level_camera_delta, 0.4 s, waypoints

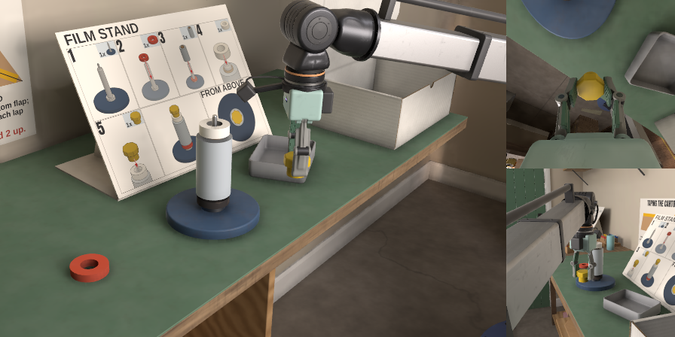R 93 434 955, 0 100 0, -9 0 100, 43. Camera 522, 2 43 90, 100 -4 0

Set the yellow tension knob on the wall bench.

R514547503500500500491
